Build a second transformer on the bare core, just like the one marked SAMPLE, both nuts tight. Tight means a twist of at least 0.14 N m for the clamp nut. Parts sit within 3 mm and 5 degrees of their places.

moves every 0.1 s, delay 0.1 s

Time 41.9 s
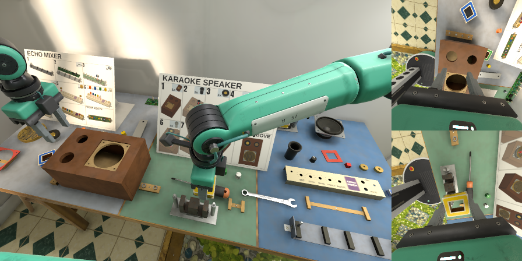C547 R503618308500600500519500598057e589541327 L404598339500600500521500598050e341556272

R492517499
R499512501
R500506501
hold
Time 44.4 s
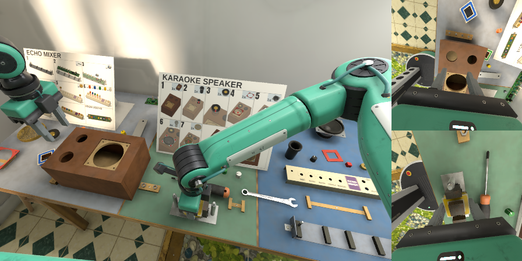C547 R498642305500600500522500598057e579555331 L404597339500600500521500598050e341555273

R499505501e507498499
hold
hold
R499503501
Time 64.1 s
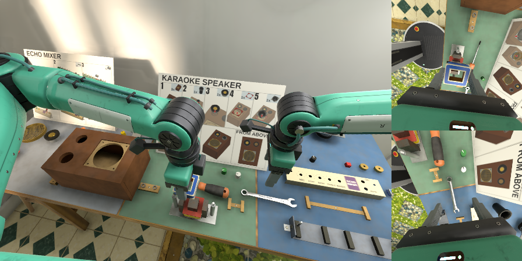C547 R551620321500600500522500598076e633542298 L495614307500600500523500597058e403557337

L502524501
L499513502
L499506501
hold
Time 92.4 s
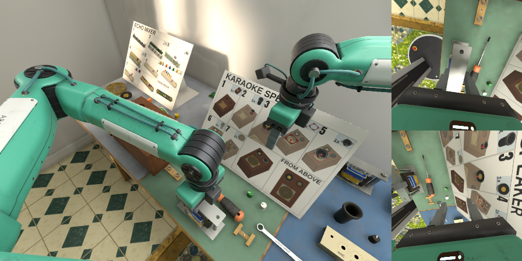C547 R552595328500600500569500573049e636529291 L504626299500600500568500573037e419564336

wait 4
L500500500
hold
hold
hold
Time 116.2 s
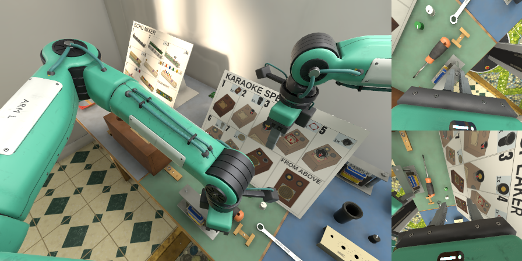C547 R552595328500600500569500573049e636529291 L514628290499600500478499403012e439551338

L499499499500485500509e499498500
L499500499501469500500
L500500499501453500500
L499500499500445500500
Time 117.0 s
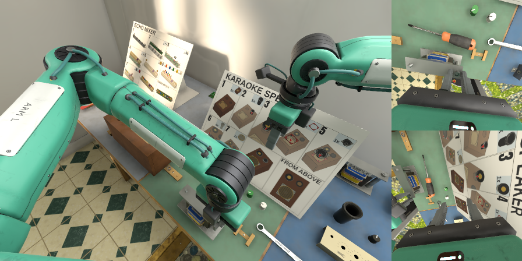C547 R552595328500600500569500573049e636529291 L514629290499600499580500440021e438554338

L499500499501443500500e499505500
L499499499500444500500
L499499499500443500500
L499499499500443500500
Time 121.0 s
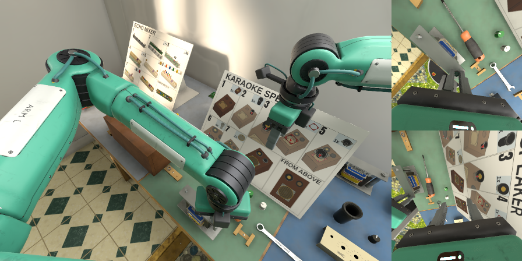C547 R552596328500600500569500573049e636529291 L514629290499600500598501479012e438556338

L499499499500557499500
L499499499500557500500
L499499499500556500500
L499499499500556500500
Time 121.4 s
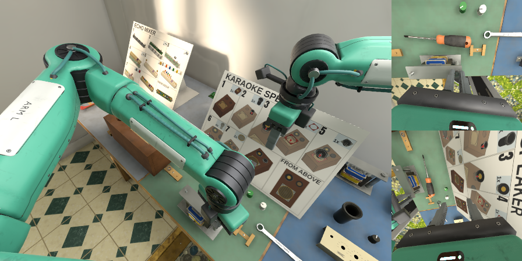C547 R552596328500600500569500573049e636529291 L514629290499600500550500413012e439553338

L499499499500554500500
L499499499500542500500
L499499499499527500500
L499499499499513500500
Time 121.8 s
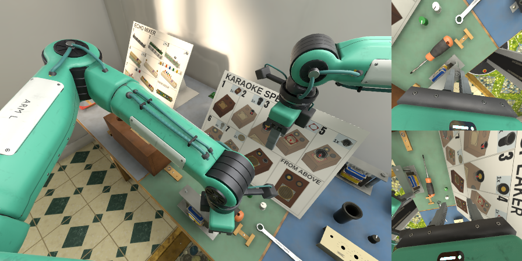C547 R552596328500600500569500573049e636529291 L514629290500600500484500401012e439551338

L499499499500504500500
hold
hold
L499499499500494500510
L499499499500485500509
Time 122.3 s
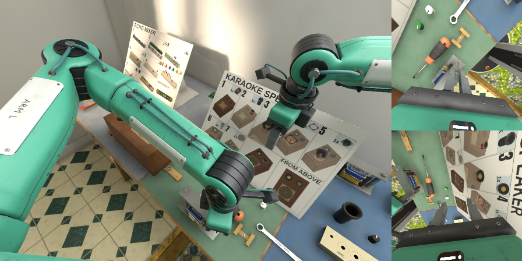C547 R552596328500600500569500573049e636529291 L514629290499600500477500403012e439551338

L499499499500468500500e498501500
L499500500500453500500
L499500500501445500500
L499499499501443500500
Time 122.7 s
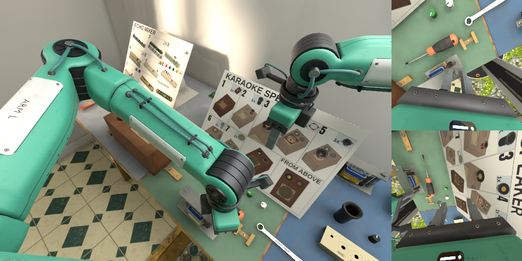C547 R552595328500600500569500573049e636529291 L514629290499600499520500402021e439551338

L499499498500444500500
L499499499500444500500
L499500500500443500500
L499500499501443500500e497505501
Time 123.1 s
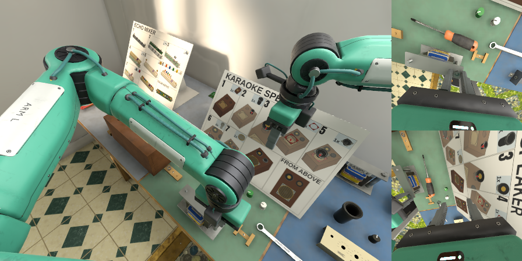C547 R552595328500600500569500573049e636529291 L514629290499600500586500449021e438555338

L499499499501443500500
L500499499500444500500
L500500499500443500500
L499499499500443500500
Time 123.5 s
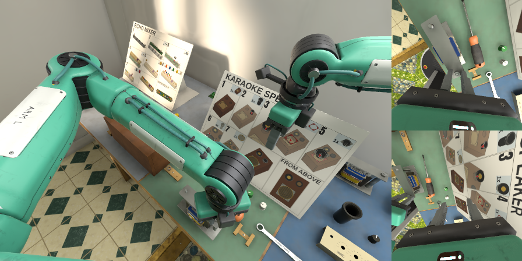C547 R552596328500600500569500573049e636529291 L514629290500600500596501529021e437558338

L499499499500443500500e497506500
L499499499500443500500
L499499499501444500500
L499500499500444500500
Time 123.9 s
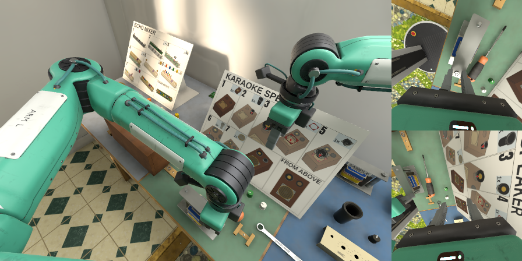C547 R552595328500600500569500573049e636529291 L515629290500600500543500590021e437561338

L499500499500444500500
L499500500500443500500
L499499499500443500500e498508499
L499499499500443500500
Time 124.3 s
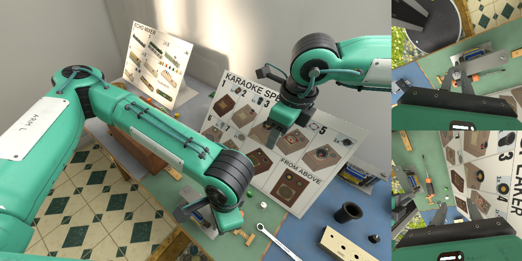C547 R552595328500600500569500573049e636529291 L514629290500600500462500593021e436565338

L499499499500443500500
L499500499500443500500
L499500499500443500500
L500499499501446500500
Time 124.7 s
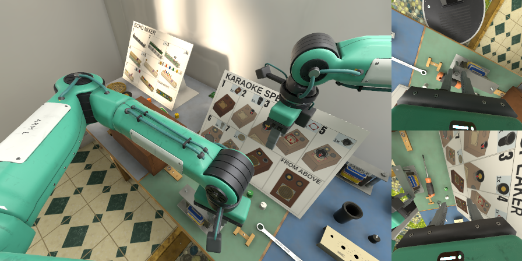C547 R552595328500600500569500573049e636529291 L514629290499600500406500534021e435570337

L499499499501459500500
L499499499500475500487e499502499
L499500499500493500500
L499500499500510500500
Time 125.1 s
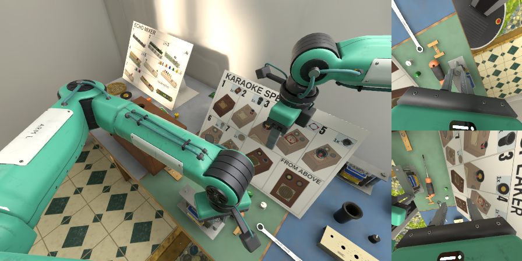C547 R552595328500600500569500573049e636529291 L514629290499600500403499477019e435573337

L499500499500531500500
L499500499500548500496
L499500499500555500500
L499500499500557500500
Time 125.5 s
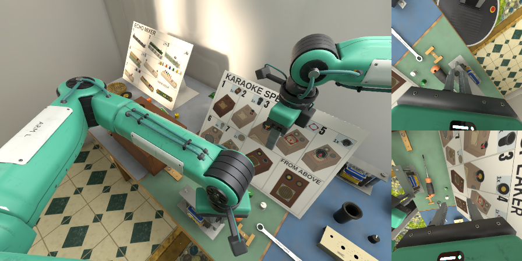C547 R552596328500600500569500573049e636529291 L514629290499600500401499513012e436571337

L499500499500557500500e501488501
L499500499500557500500
L499500499500557500500
L499500499500556500500
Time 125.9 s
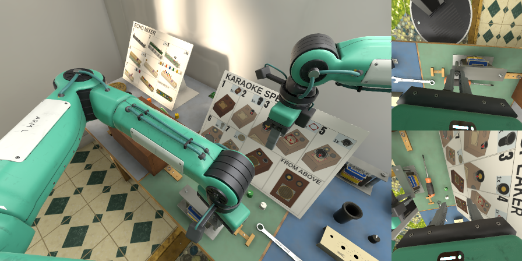C547 R552596328500600500569500573049e636529291 L515629290500600500443500582012e436566338

L499500499500556500500
L499500499500557500500
L499500499500557500500e500488501
L499500499500557500500
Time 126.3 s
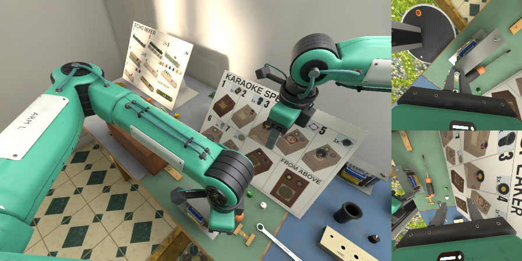C547 R552596328500600500569500573049e636529291 L515629290500600500522500598012e437562338

L499500500500557500500
L499500500500557500500
L499500500500557500500
L499500500500557500500e501490500
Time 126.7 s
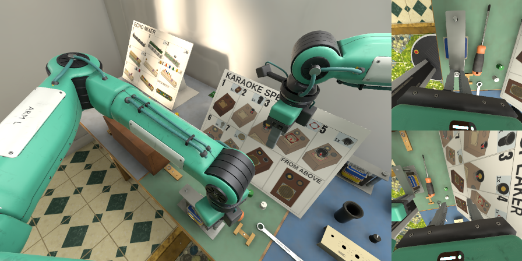C547 R552594328500600500569500573049e636528291 L515628290500600500587501549012e437558338

L499500500500556500500
L499500500500556500500
L499500500500557500500
L499500500500557500500
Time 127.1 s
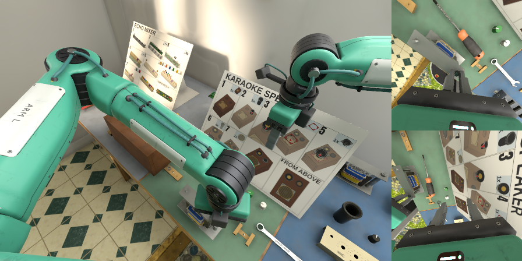C547 R552595328500600500569500573049e636529291 L514629290499600500595501469012e438555338

L499500500500557499500
L499500500500557499500
L499500500500557500500e500491500
L499500499500554500500
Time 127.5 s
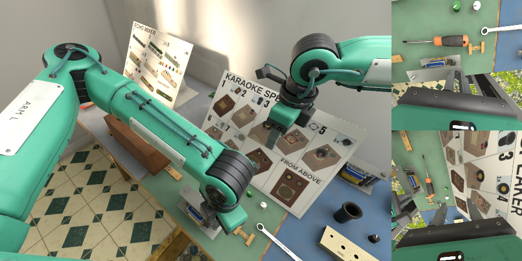C547 R552595328500600500569500573049e636529291 L514629290500600500541500409012e438553338

L499500499500541500500
L499499499500526500500
L499499499500513500500
hold
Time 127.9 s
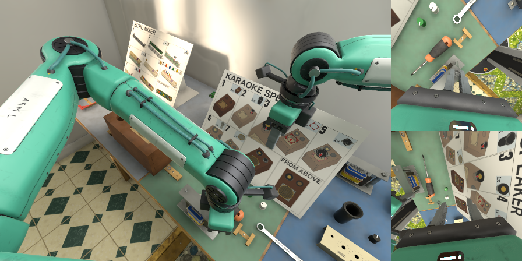C547 R552595328500600500569500573049e636529291 L514629290499600500482500402012e439550338

hold
L499500499500494499510
L499500499500485499509
L499499499500468500500
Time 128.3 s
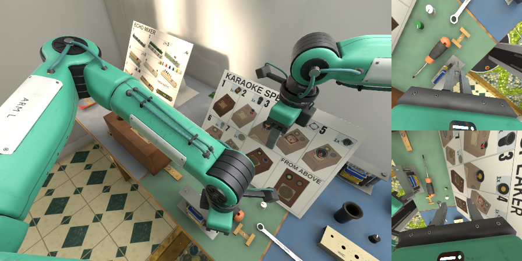C547 R552595328500600500569500573049e636529291 L514629290500600500480500402023e439550338

L499499499500453500500
L500499500500445500500
L499499500501444500500e499505500
L499500499501443500500
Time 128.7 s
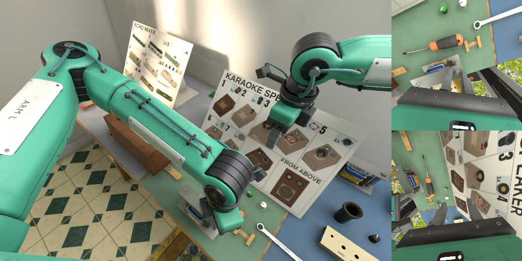C547 R552595328500600500569500573049e636529291 L514629290500600500540500408021e438552338

L499500498500443500500
L499499499500443500500e498506500
L499499500500443500500
L499500499500443500500
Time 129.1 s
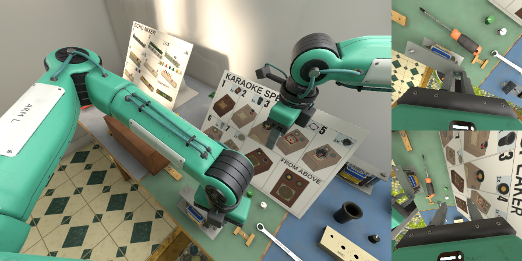C547 R552595328500600500569500573049e636529291 L514629290500600500595500468021e438555338

L499500499500443500500
L499499499500444500500
L499499499500444500500e499507499
L499500499500444500500
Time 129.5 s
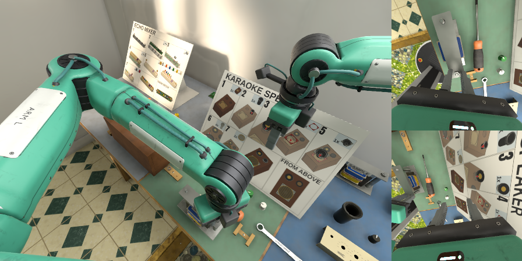C547 R552596328500600500569500573049e636529291 L514629290500600500587500549021e437559338

L499499499500443500500
L499499499500443500500
L499499499500443500500e499507499
L499500499500444500500
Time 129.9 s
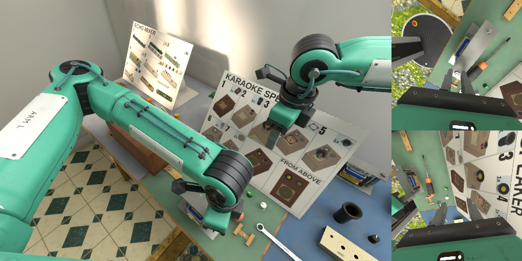C547 R552596328500600500569500573049e636529291 L514629290500600500523500597021e436563338

L499500500500443501500
L499499499500443500500
L500499499500444500500
L499499499501443500500
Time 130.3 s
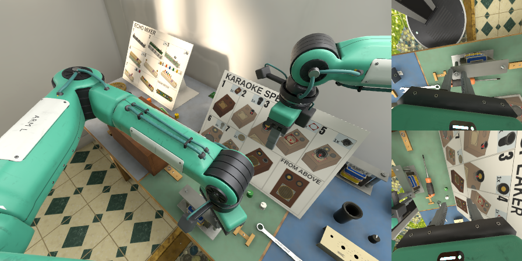C547 R552595328500600500569500573049e636529291 L514629290500600500444500583021e436566338

L499500499500443500500e497509499
L499500499500443500500
L500499499500446500500
L500499499500459500500
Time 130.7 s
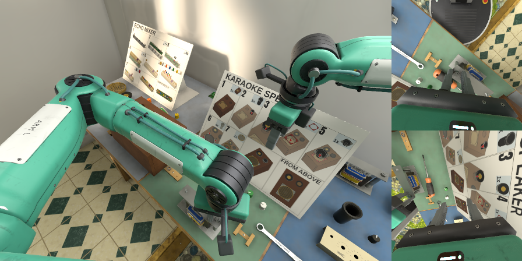C547 R552596328500600500569500573049e636529291 L514629290499600500401499514021e435570337

L499500499501475500487
L499500499501493500500
L499500499500510500500
L499500499499531500500
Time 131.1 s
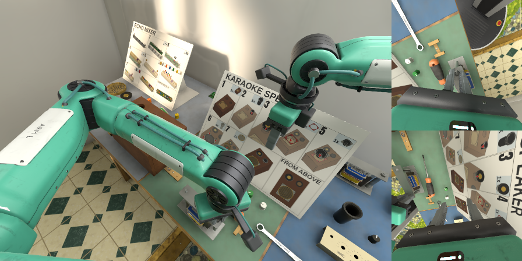C547 R552596328500600500569500573049e636529291 L514629290499600500404499473013e436573337

L499500499500547500496
L499500499500555500500e500487502
L499500499500557500500
L499500499500557500500
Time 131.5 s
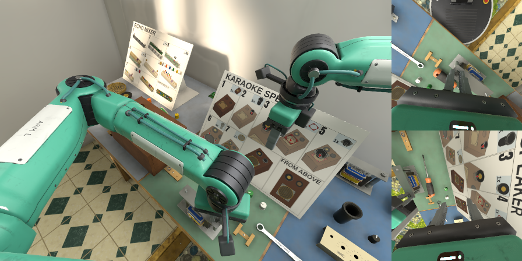C547 R552596328500600500569500573049e636529291 L515629290499600500406499533012e436569337

L499500499500556500500
L498500499500557500500
L498500499500557500500e499488501
L498500499500556500500
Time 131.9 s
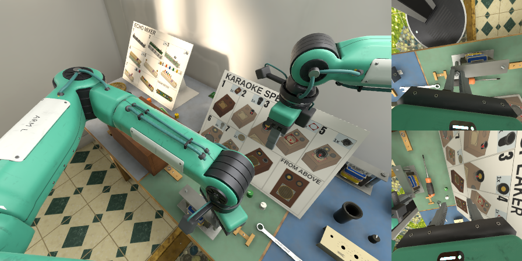C547 R552595328500600500569500573049e636529291 L515629290500600500452500588012e436565338

L498500499500556500500
L498500499500557500500
L498500500500557501500
L498500500500557501500
